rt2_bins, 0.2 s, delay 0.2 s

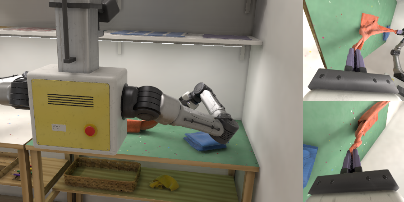R 569 -323 944, 20 70 -69, 15 67 73, 3. L 571 400 944, 20 -70 -69, -19 -71 67, 4. Base. Camera -984 -388 1456, 95 13 -29, 14 -99 3

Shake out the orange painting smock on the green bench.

0 94 128 101 119 135 126 255 95 128 101 137 133 130 239 128 128 128
